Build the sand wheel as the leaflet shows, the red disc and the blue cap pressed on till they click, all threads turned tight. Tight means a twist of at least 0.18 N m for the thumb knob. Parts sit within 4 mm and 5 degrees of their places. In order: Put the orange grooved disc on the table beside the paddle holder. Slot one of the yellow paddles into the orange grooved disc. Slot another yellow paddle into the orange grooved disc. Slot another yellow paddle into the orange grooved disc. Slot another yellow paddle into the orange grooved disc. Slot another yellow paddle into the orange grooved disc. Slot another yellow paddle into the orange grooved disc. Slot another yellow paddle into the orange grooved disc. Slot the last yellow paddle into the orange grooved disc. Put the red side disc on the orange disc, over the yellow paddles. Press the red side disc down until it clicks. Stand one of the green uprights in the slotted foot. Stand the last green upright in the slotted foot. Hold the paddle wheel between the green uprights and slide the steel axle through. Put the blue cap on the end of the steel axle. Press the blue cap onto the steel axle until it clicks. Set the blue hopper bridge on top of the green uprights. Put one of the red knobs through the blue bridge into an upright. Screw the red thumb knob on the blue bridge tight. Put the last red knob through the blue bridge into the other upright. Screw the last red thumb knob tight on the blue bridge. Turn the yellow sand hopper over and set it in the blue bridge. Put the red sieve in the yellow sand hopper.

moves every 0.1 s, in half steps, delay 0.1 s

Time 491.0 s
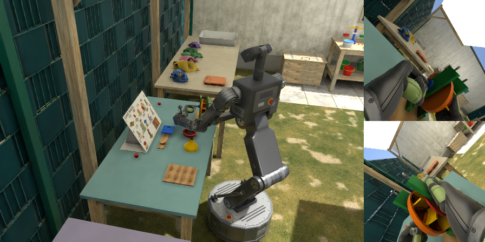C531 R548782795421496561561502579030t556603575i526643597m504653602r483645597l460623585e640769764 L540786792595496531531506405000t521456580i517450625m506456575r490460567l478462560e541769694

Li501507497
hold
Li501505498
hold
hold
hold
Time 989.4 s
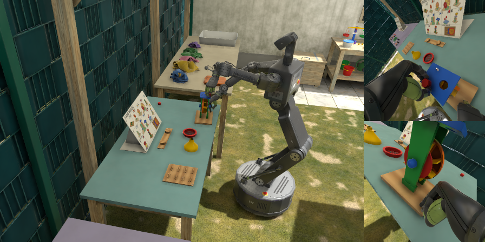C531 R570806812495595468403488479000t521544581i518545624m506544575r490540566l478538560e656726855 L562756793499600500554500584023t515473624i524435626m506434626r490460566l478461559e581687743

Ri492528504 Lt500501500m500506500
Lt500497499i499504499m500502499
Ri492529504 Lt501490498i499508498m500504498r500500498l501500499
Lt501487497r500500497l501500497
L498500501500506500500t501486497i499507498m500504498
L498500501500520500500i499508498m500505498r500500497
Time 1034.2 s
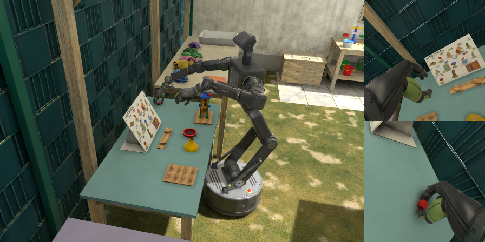C531 R460809849499600499415499447032t515523624i523571625m506569625r490540566l478539560e547728862 L509714673473595516595529491035t516478624i523428626m507428625r490460566l479461560e615688633

Ri500497500m500495500
Rt500504500i500496500m500495500
Rt500504500m500495500
Rt500504500i500496500m500495500
Rt499500500i500496500m501500500
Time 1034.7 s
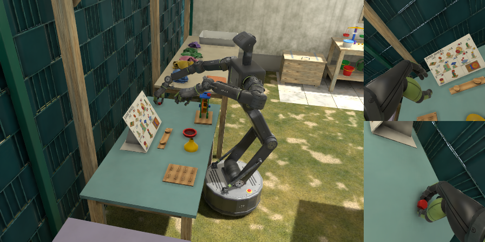C531 R460809849499600499415499447022t515526625i523565625m506562626r490540566l478539560e547728862 L509714673473595516595529491035t516478624i523428626m507428625r490460566l479461560e615687633

hold
Rt500503499i500501500m500498499
Rt501508498i500500499m499495498r500500499l500500499
Rt501514497i500497499m499493498r500500497l501500497
Rt501515497i499494499m500493498
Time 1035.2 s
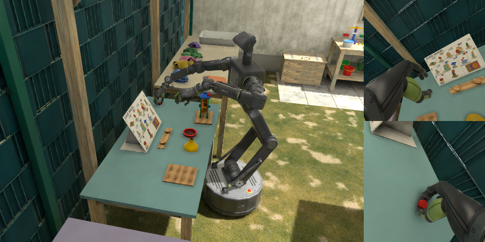C531 R460809849499600499415499447021t515527624i524564625m506561625r490540565l478539559e547728862 L509714673473595516595529491035t516478624i523428626m507428625r490460566l479461560e615687633

Rt501513497i499494499r500500497l501501497
Rm500493497r500500497l501500497
Ri499494498
R502496499r500500497l500500498
R502488499
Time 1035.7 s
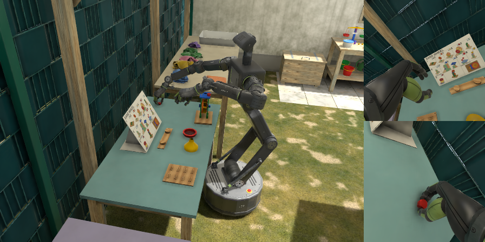C531 R460809849499600499415499447019t516529624i523564625m506561625r490540561l479539555e547728862 L509714673473595516595529491035t516478624i523428626m507428625r490460566l479461560e615687633

R502476499r500501497l500500498
R502454499
R504436499r500501498l500501498
R502436501e506456523
R502450501
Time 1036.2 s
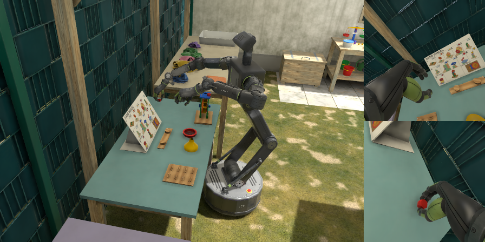C531 R460799849499600499415499447019t516528624i523564625m506561625r490541557l479540552e548722867 L509714673473595516595529491035t516478624i523428626m507428625r490460566l479461560e615688633

R502472499r499501499l500501499
hold
hold
Rr500502499
hold
Lt515492500i501490501m500495502r500500501
